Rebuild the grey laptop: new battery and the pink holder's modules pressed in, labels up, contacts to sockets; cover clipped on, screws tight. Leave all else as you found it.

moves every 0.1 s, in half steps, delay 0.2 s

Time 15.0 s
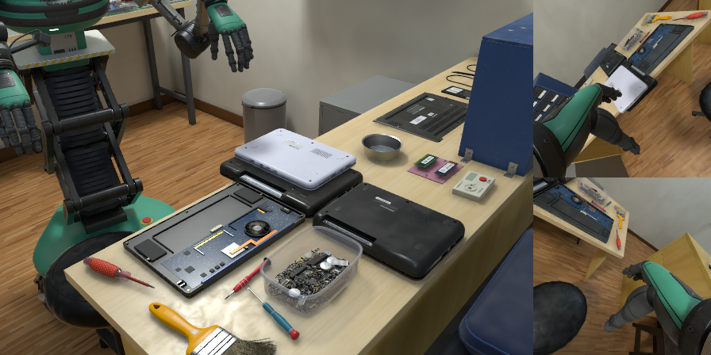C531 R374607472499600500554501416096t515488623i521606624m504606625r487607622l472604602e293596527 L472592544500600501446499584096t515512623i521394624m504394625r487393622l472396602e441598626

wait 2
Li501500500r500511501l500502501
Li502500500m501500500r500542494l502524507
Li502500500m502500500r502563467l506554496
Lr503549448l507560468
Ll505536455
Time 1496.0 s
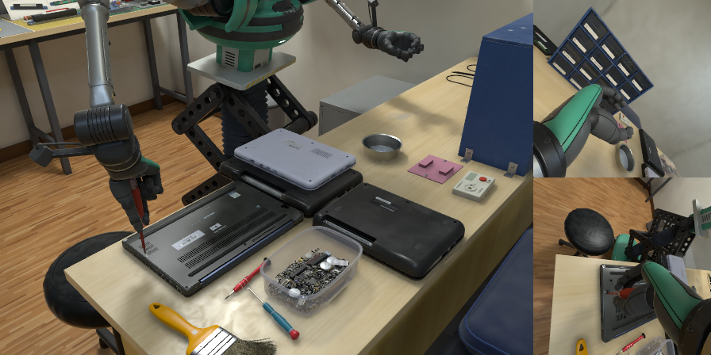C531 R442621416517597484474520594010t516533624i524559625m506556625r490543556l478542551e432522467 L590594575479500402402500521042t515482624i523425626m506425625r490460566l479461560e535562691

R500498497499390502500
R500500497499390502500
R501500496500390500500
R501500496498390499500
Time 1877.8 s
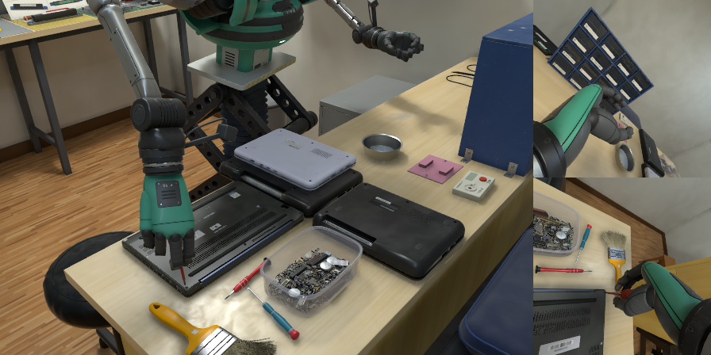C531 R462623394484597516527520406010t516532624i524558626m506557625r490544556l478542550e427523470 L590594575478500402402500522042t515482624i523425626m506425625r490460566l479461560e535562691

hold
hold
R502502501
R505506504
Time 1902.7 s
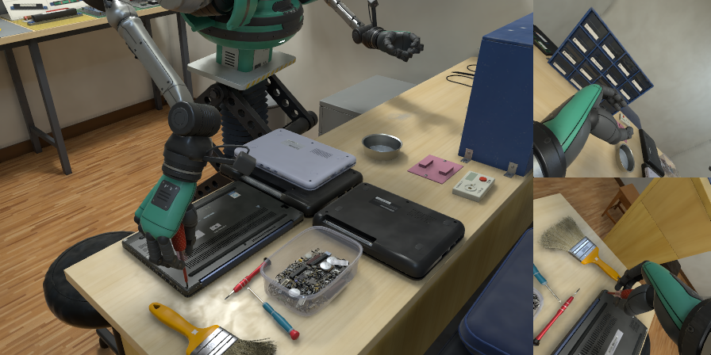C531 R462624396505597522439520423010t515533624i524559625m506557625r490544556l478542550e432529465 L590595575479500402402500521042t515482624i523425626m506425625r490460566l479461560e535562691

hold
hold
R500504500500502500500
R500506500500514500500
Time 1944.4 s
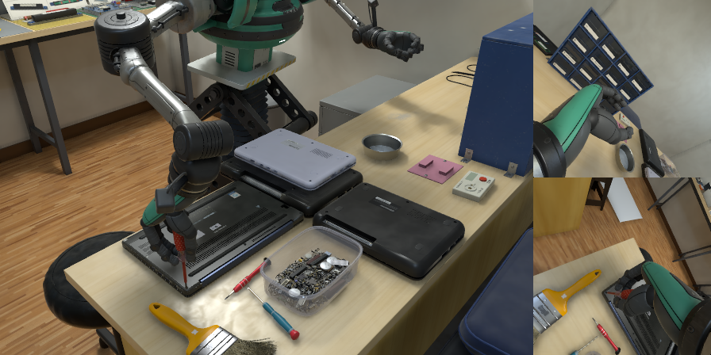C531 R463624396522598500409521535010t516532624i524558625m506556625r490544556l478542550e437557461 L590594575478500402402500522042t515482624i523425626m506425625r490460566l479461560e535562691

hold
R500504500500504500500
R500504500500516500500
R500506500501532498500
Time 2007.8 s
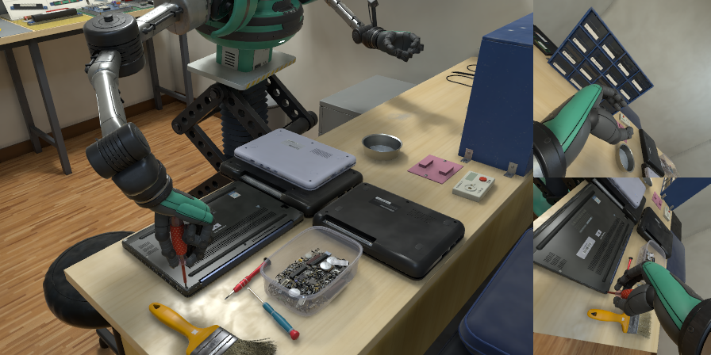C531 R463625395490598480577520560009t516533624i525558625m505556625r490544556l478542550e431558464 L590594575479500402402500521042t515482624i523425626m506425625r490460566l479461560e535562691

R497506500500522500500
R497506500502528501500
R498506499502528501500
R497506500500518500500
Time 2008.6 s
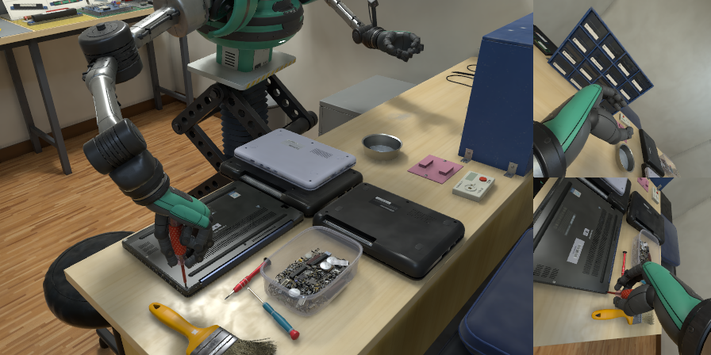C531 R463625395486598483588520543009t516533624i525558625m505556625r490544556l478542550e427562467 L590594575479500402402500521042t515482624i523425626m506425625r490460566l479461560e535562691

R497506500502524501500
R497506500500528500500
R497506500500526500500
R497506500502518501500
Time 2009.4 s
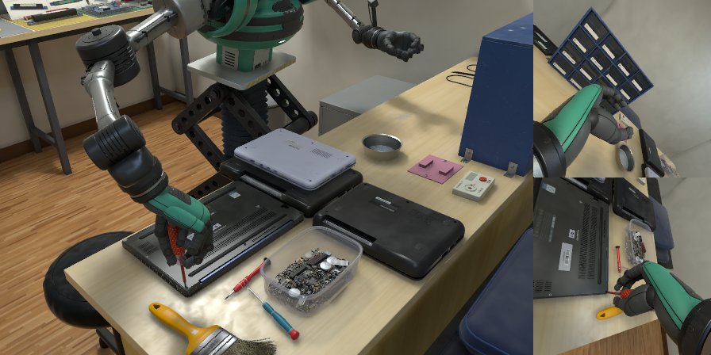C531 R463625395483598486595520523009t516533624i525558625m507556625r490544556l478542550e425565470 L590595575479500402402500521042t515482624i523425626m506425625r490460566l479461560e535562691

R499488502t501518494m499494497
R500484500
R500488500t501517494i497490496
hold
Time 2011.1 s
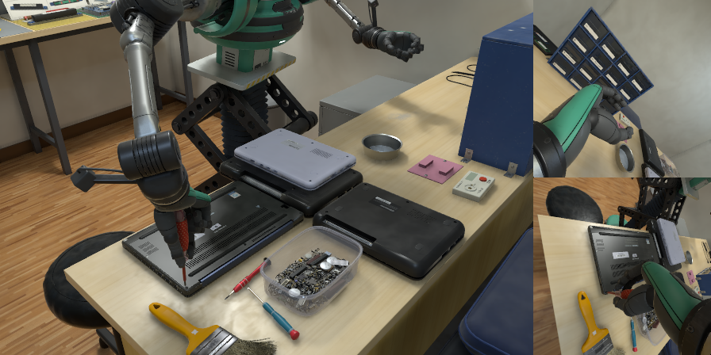C531 R463623395511597480492521598010t516533624i524558625m506556625r490544556l478542550e450541456 L590595575479500402402500521042t515482624i523425626m506425625r490460566l479461560e535562691

R500500500500386500500
R498500499499386502500
R498500499499386502500e452490515
R501500498500398500500
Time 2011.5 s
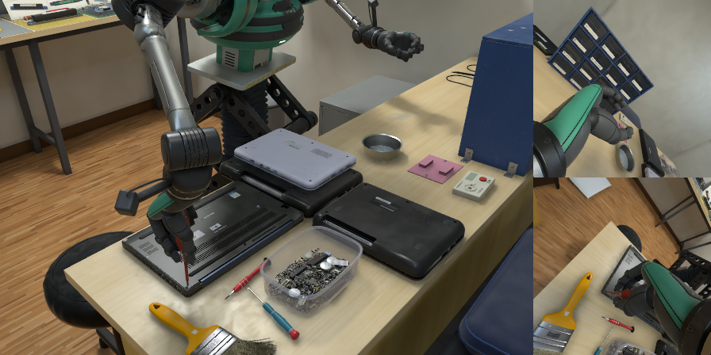C531 R464623396523597496422520559010t516533624i524558625m506556625r490544556l478542550e450537456 L590594575479500402402500521042t515482624i523425626m506425625r490460566l479461560e535562691

R503502500498440499500
hold
hold
hold
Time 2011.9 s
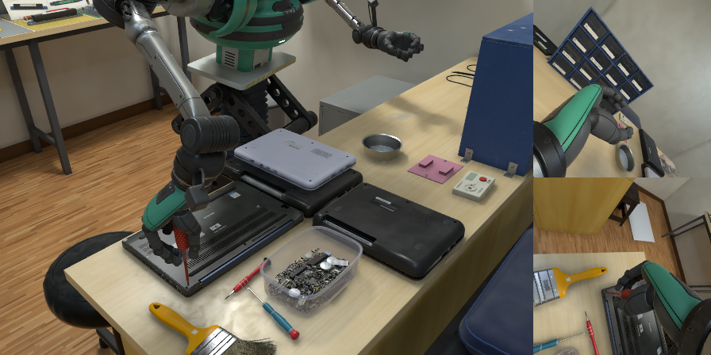C531 R463624396520597511402520497010t516533624i524558625m506556625r490544556l478542550e442535459 L590594575478500402402500522042t515482624i523425626m506425625r490460566l479461560e535562691

R497500500t501519494
R493502499t501520493i498489496m500493497
R493504499i498488496
R497504500
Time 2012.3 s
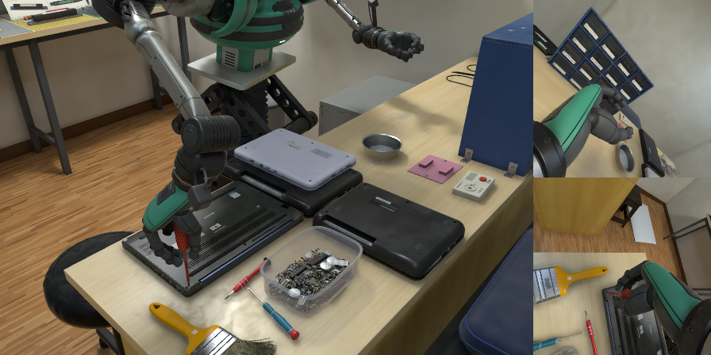C531 R463624396520597511402520496010t516533624i524558625m506556625r490544556l478542550e441535459 L590595575479500402402500521042t515482624i523425626m506425625r490460566l479461560e535562691

hold
Rm500493496
hold
hold
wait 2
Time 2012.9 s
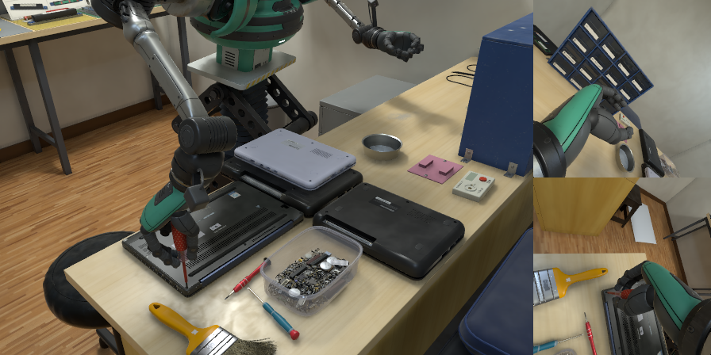C531 R463624396520597511402520497010t516533624i524558625m507556625r490544556l478542550e441535459 L590595575479500402402500521042t515482624i523425626m506425625r490460566l479461560e535562691

hold
R497502500
R497500500
hold
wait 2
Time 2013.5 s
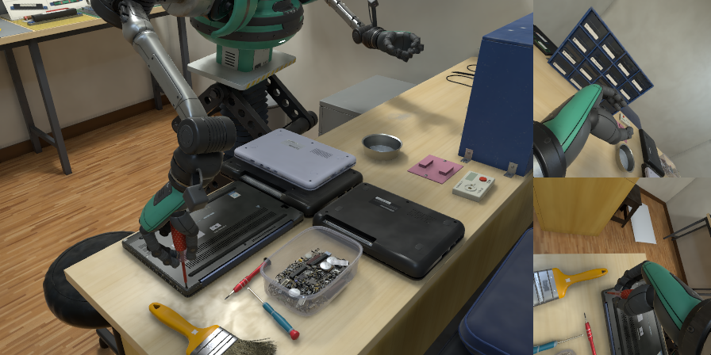C531 R462624396520597511402520497010t516533624i524558625m507556625r490544556l478542550e441535459 L590595575479500402402500521042t515482624i523425626m506425625r490460566l479461560e535562691

R502500501
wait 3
R501500498
hold
hold
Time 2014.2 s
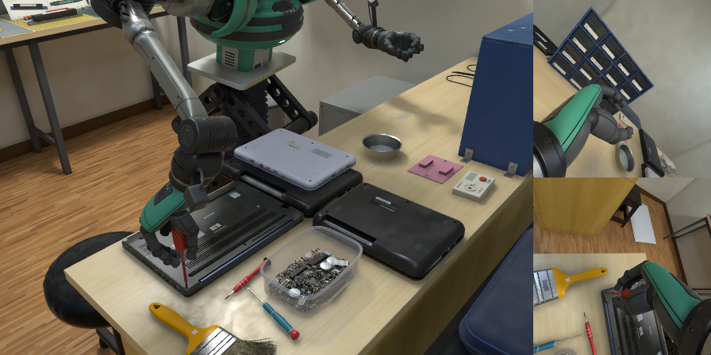C531 R462624396520597511402520497010t516533624i524558625m507556625r490544556l478542550e441535459 L590595575479500402402500521042t515482624i523425626m506425625r490460566l479461560e535562691

hold
R500502500500510500500
R499502502500522500500
R499504502500528500500
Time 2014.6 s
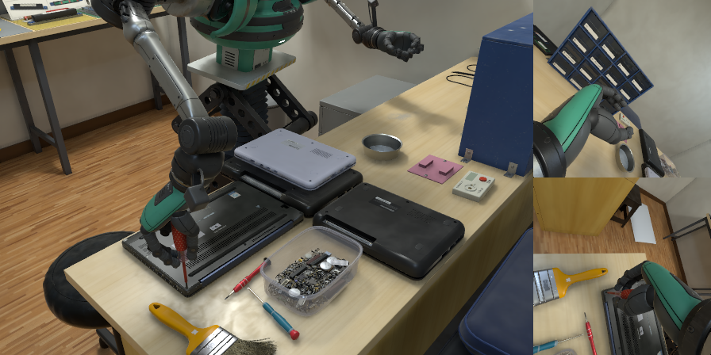C531 R463624396520597511402520497010t516533624i524558625m507556625r490544556l478542550e441535459 L590595575479500402402500521042t515482624i523425626m506425625r490460566l479461560e535562691

R500506500502528501500
R500504500502518501500
hold
hold
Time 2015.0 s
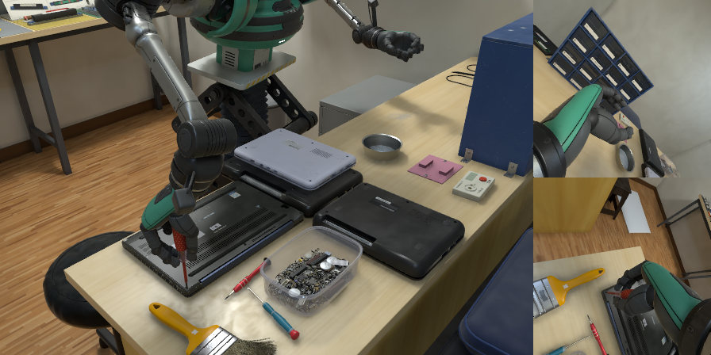C531 R463624396521597507403520514010t516533624i524558625m507556624r490544556l478542550e444536458 L590594575479500402402500521042t515482624i523425626m506425625r490460566l479461560e535562691

hold
R497506500500512500500
R497506500500524500500
R499506502500528500500t502521492m499493497
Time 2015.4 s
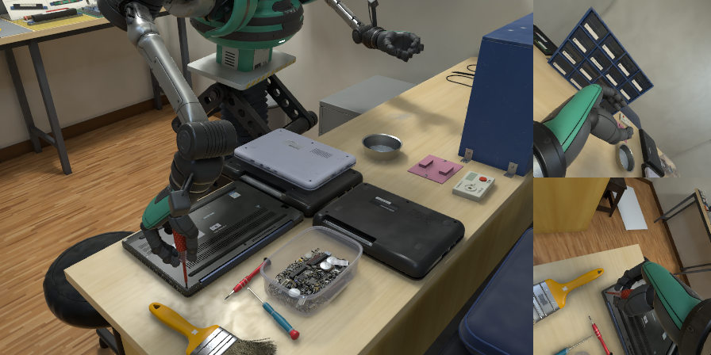C531 R463624396521597507404520518010t516533624i524558625m507556624r490544556l478542550e444536458 L590594575479500402402500521042t515482624i523425626m506425625r490460566l479461560e535562691

R499506502500526500500
R497506500502516501500
hold
hold
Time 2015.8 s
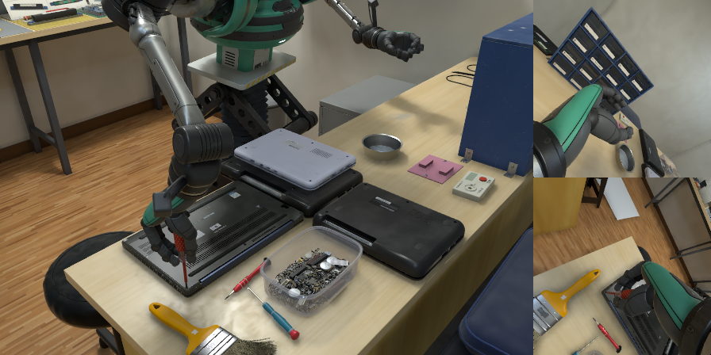C531 R463624396522597502409520535009t516532624i524558625m506556624r490544556l478542550e446537457 L590595575479500402402500521042t515482624i523425626m506425625r490460566l479461560e535562691

hold
R499506502500512500500
R499506502500524500500
R499506502500528500500
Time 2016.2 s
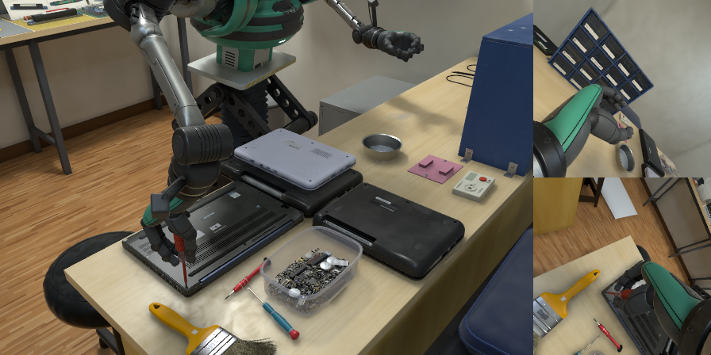C531 R463624396522598502409520537009t516532624i524558625m506556624r490544556l478542550e447537457 L590595575479500402402500521042t515482624i523425626m506425625r490460566l479461560e535562691

R499506502503526500500
R497506500503518500500
hold
hold
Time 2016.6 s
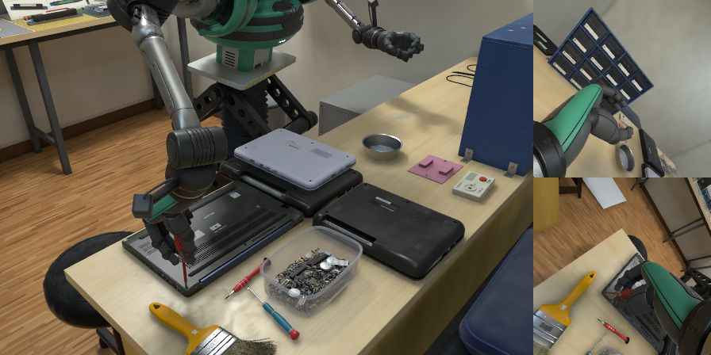C531 R463624396522597498418520553009t516532624i524558625m506556624r490544556l478542550e449537456 L590595575479500402402500521042t515482624i523425626m506425625r490460566l479461560e535562691

R499504502500512500500
R500504500500524500500
R500504500500528500500
R500504500502526501500
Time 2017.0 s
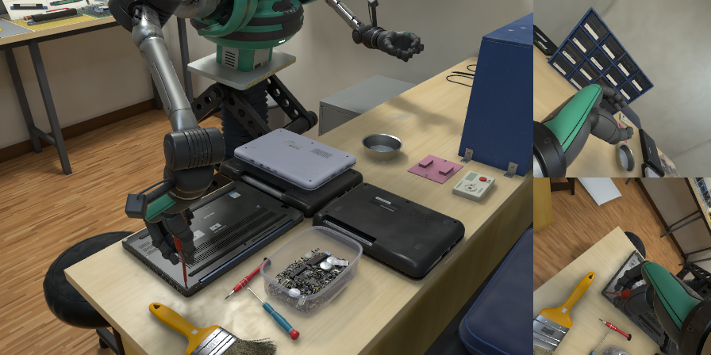C531 R463624396522597496422520559009t516532624i524558625m506556624r490544556l478542550e449538456 L590595575479500402402500521042t515482624i523425626m506425625r490460566l479461560e535562691

R500504500502516501500
R498504499500506500500
hold
hold
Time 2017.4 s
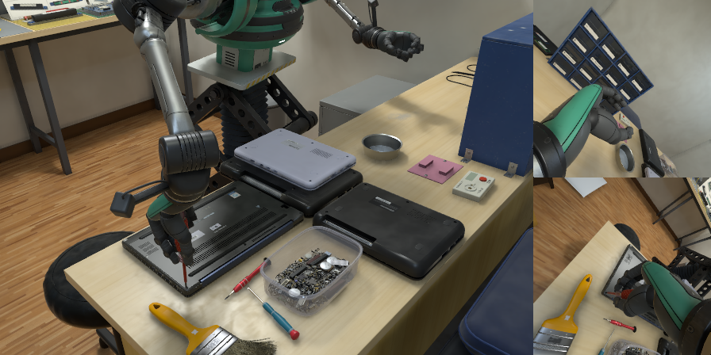C531 R463624396521598493431520570009t516532624i524558625m506556625r490544556l478542550e451538456 L590595575479500402402500521042t515482624i523425626m506425625r490460566l479461560e535562691

R500504500500512500500
R500504500500524500500
R500504500500528500500
R500506500500526500500
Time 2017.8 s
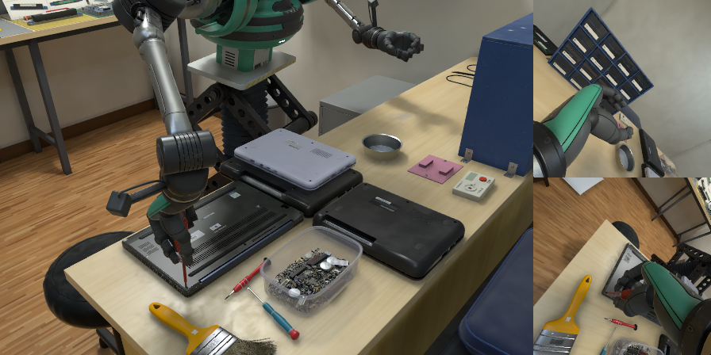C531 R463624396521597492436520574009t516532624i524558625m506556625r490544556l478542550e451539456 L590595575479500402402500521042t515482624i523425626m506425625r490460566l479461560e535562691

R500506500502518501500
hold
hold
R498504499500510500500
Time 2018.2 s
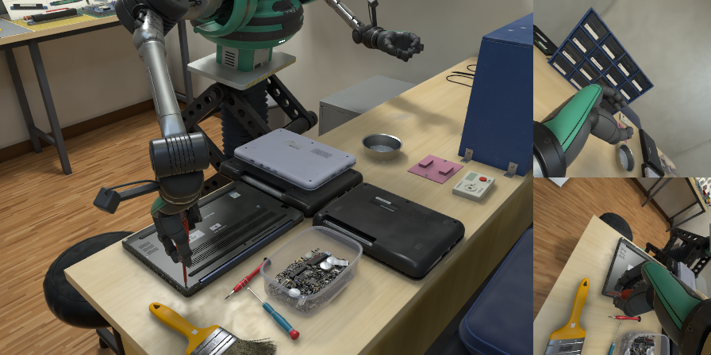C531 R463624396519598489448520583009t516532624i524558625m506556624r490544556l478542550e452540455 L590595575479500402402500521042t515482624i523425626m506425625r490460566l479461560e535562691

R498504499500522500500
R500504500500528500500
R500504500500528500500
R498504499500518500500
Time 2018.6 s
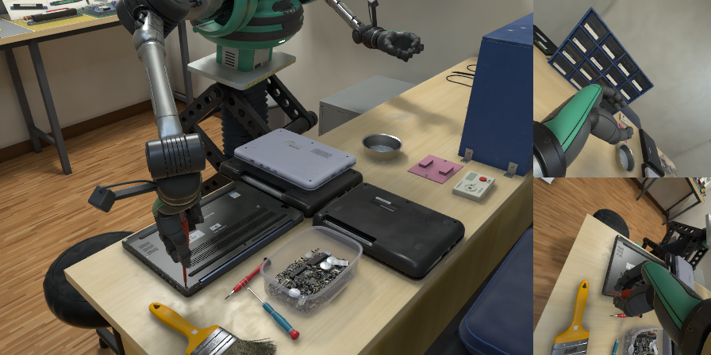C531 R463624396518598487457520588009t516532624i524558625m506556625r490544556l478542550e452540455 L590595575479500402402500521042t515482624i523425626m506425625r490460566l479461560e535562691

R498504499
hold
hold
R501504498500512500500
R501504498500524500500
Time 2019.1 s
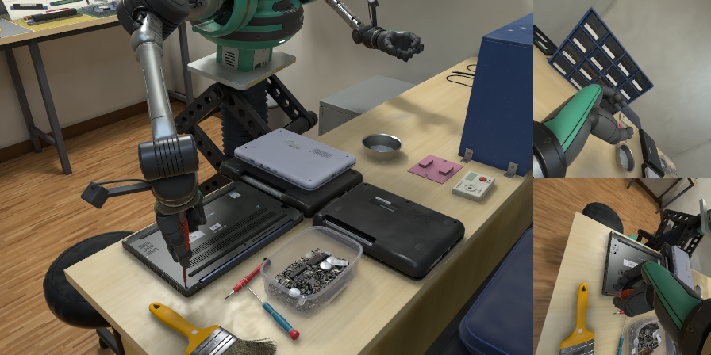C531 R463624396516598485466520592009t516532624i524558625m506556625r490544556l478542550e452541455 L590595575479500402402500521042t515482624i523425626m506425625r490460566l479461560e535562691

R501504498500528500500
R501504498500526500500
R498504499500516500500
R498504499
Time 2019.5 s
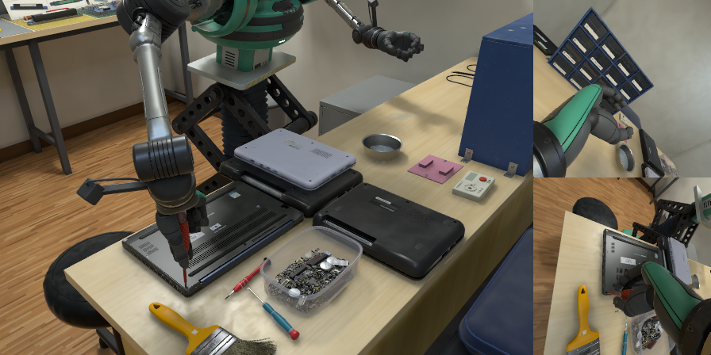C531 R463624395514598483479520596009t516533624i524558625m506556625r490544556l478542550e452541455 L590595575479500402402500521042t515482624i523425626m506425625r490460566l479461560e535562691

hold
hold
R500506500500512500500
R501506498500524500500i497488495m500494498
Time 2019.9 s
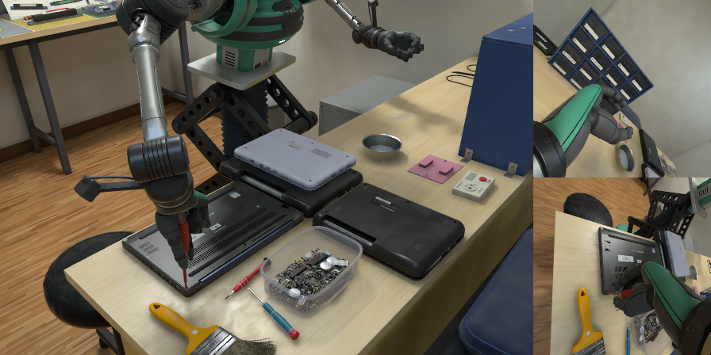C531 R463624395513598482486520597009t516533624i524558625m506556625r490544556l478542550e452542455 L590595575479500402402500521042t515482624i523425626m506425625r490460566l479461560e535562691

R500506497501528498500
R498506499501528498500
R498506499500518500500
hold
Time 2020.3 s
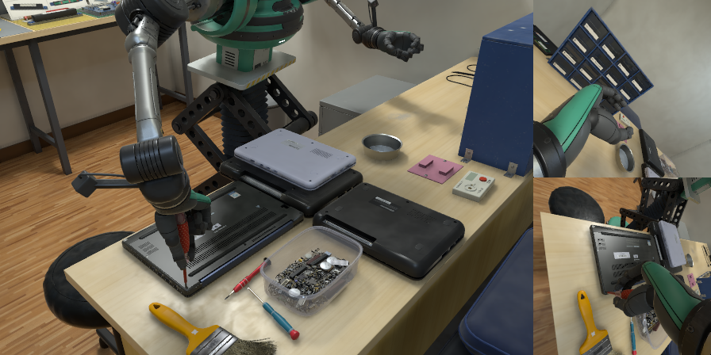C531 R463624395510598481501519598009t516532624i524558625m506556625r490544556l478542550e452542455 L590595575479500402402500521042t515482624i523425626m506425625r490460566l479461560e535562691

hold
R500506500500512500500
R500506500500524500500
R500504500500528500500
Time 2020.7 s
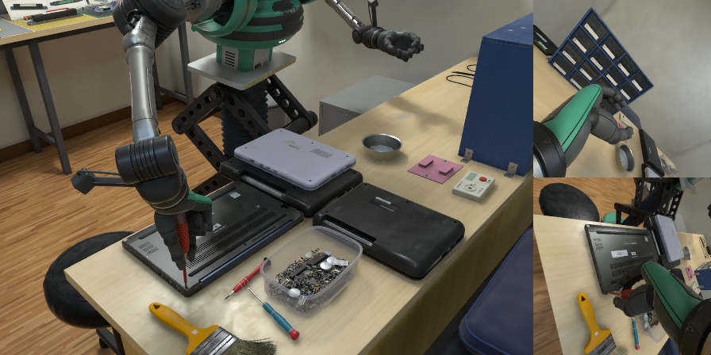C531 R463624395509598480507520598009t516532624i524558625m506556625r490544556l478542550e451542455 L590595575479500402402500521042t515482624i523425626m506425625r490460566l479461560e535562691

R498504499500526500500
R498504499500516500500
hold
R497504500500502500500
